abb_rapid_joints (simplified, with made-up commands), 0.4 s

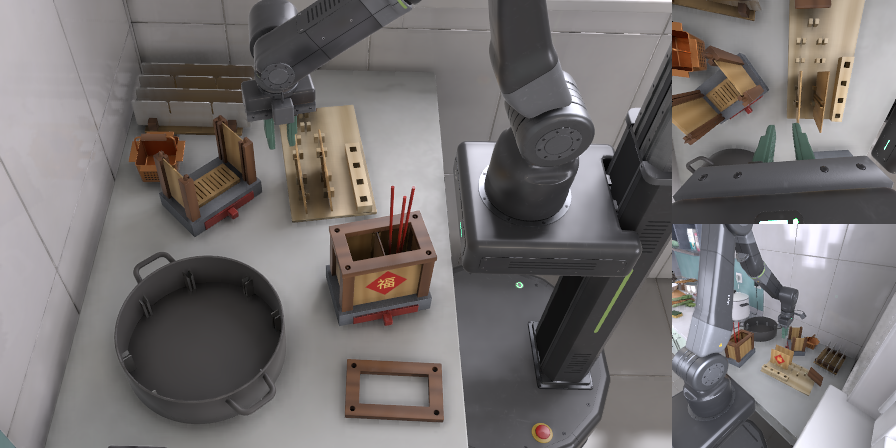R joints -7 29 97 0 54 82, 493 -12 974, 0 1 -100, -97 -26 -1, 23. Torso joints 469. Camera 393 872 1893, 0 -61 -79, -100 -2 1
MoveAbsJ [-6.9,28.9,97.0,0.3,53.7,81.8], v10, fine, tool0;
g_MoveTo 23.2;
Set_torso [468.9];

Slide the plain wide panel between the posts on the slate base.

MoveAbsJ [-6.5,29.5,104.6,0.5,46.1,86.8], v150, fine, tool0;
